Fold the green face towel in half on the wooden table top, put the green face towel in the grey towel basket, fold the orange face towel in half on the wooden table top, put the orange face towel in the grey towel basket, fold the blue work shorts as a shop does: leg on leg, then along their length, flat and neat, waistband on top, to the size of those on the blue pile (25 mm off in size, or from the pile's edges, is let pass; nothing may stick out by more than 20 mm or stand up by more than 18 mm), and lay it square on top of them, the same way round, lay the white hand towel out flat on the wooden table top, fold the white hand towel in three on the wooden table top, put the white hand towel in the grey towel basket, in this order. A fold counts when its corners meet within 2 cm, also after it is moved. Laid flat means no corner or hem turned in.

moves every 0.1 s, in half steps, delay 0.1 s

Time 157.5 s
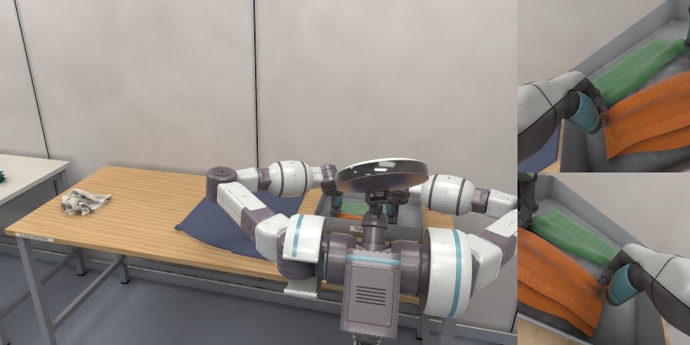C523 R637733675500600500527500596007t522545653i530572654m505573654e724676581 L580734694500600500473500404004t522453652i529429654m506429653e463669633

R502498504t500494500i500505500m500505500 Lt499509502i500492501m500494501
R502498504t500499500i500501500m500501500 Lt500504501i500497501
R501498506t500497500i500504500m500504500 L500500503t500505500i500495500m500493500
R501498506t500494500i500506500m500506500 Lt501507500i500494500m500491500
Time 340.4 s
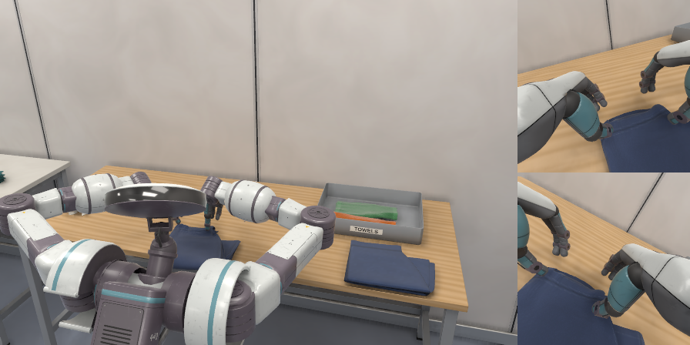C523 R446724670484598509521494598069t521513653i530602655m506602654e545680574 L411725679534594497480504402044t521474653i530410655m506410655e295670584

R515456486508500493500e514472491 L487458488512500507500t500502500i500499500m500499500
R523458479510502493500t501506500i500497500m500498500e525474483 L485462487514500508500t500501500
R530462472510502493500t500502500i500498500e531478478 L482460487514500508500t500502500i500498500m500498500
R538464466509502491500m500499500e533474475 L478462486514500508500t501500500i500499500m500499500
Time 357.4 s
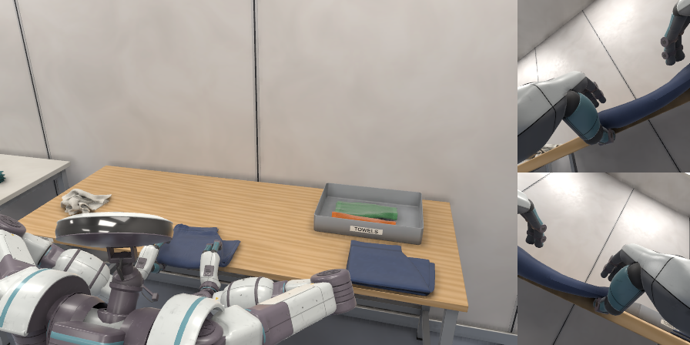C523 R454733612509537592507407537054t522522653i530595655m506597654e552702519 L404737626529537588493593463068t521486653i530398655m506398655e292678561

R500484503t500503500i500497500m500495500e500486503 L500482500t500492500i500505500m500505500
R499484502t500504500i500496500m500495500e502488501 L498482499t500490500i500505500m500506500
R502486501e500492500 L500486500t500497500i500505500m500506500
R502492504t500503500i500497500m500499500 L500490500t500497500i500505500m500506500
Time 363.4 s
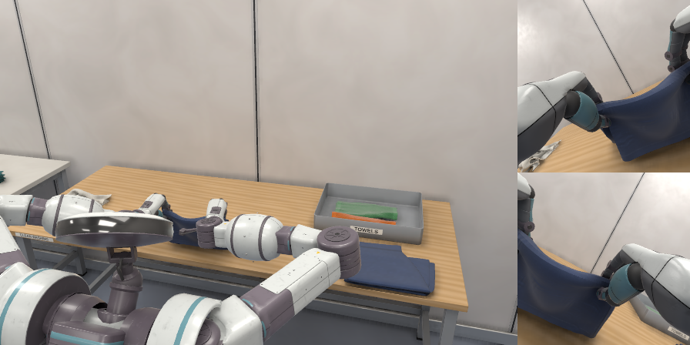C523 R459701632504573568515432572006t523545653i530571654m506571654e554667519 L408702641523573564485568428000t520458655i530437655m506438654e286647551

R508460533485500504500 L510462534485502504500
R508462533486502502500e487466508 L511462535486502502500
R510464534489502502500e484462508 L510464537488502503500
R510466537488502503500 L511466540488502503500
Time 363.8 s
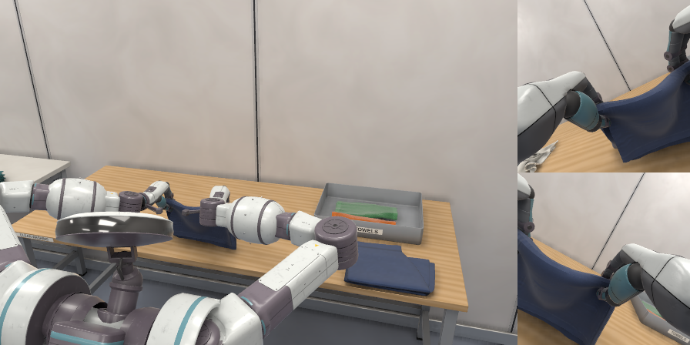C523 R461693638502580559517441579006t523545653i530571654m506571654e552660520 L410695648523580555483559421000t520458655i530437655m506438654e290638551

R512466538488502503500 L511466540488502503500
R512468538488502503500 L512466541488502503500
R511468535489502502500 L512466541488502503500
R511466535489502502500e477470511 L512466538489502502500
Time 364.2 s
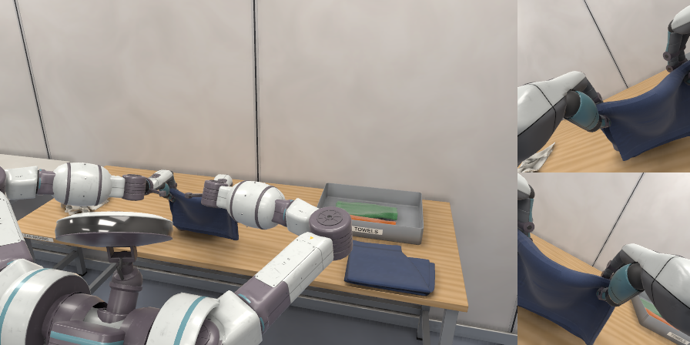C523 R463687646501586552520449584006t523545653i530571654m506571654e548654522 L412688656521586547480551416000t520458655i530437655m506438654e297629552

R510464534488502503500 L511466535489502502500
R509462531488502503500 L510462534489502502500
R510462527490502503500i500489496 L510458534488502503500
R507458525492502501500 L508458530490502503500
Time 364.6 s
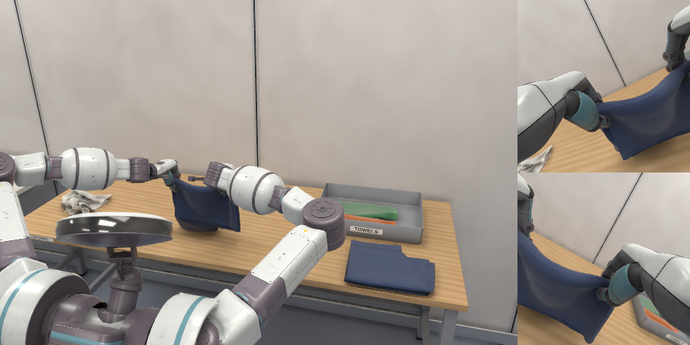C523 R465680653500590544522457588006t523545653i530570654m506571654e544649525 L414681664521590539478543413000t520458655i530437655m506438654e305620553

R506458522492504501500e476472510 L508458526493502502500e522488507
R504462518492504501500e477472508 L505462524493502502500e513506512
R502468514493502502500 L503468520493502502500
R505476511 L503476512494502501500
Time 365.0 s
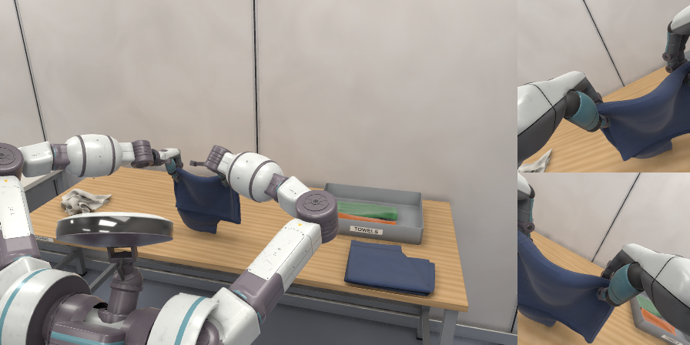C523 R466672657500593538524463590006t523545653i530570654m506571654e539644527 L416673669519592533476537410000t520458655i530437655m506438654e311616554

R505484506497500500500 L505482506
R502490501 L502490501
L498496499500500500500
L497500500
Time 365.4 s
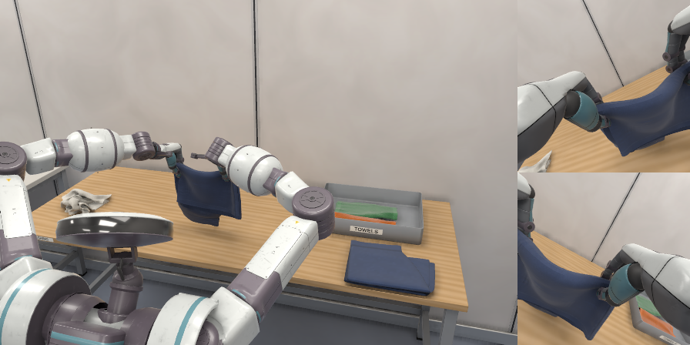C523 R467668659499594535525466591006t523545653i530570654m506571654e537642528 L416670671519593530475534409000t520458655i530437655m506438654e313615554

hold
hold
hold
hold
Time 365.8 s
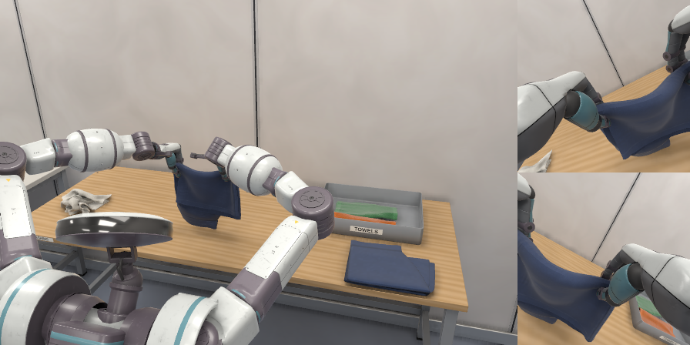C523 R467668659499593535525466591006t523545653i530570654m506571654e537642528 L416670671519593530475534409000t520458655i530437655m506438654e313616554

hold
hold
hold
R500500500
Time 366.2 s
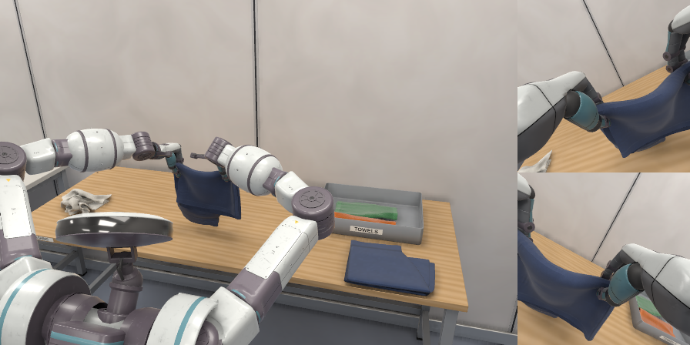C523 R467668659499593536525466591006t523545653i530570654m506571654e537642528 L416670671519593530475534409000t520458655i530437655m506438654e313616554

hold
hold
hold
hold
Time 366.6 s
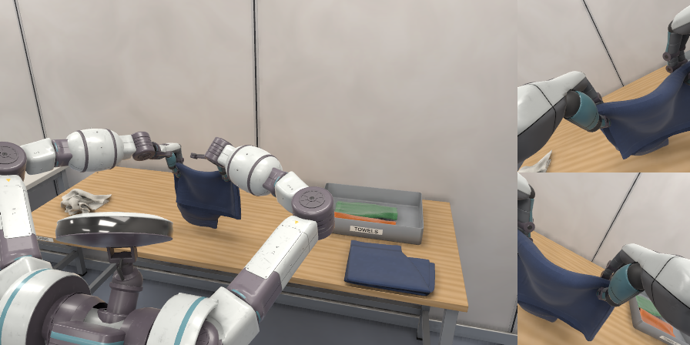C523 R467668659499593536525466591006t523545653i530570654m506571654e537643528 L416670671519593530475534409000t520458655i530437655m506438654e313616554

hold
hold
hold
hold
